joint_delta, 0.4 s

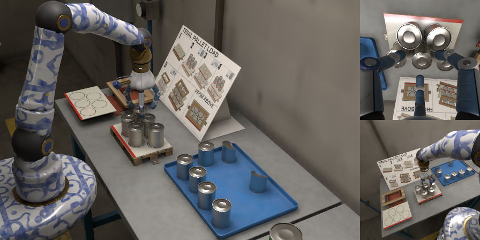R joints -35 18 -16 106 6 57 -48, 456 154 148, -1 0 -100, 44 90 -1, 61, tips 0 -39 146, 34 19 146, -33 19 146. Torso joints 536. Base. Camera -111 -1189 1048, 39 74 -55, 89 -46 1

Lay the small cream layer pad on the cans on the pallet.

R426530560480489486541502t500499501i500500501m499501501 B500500500
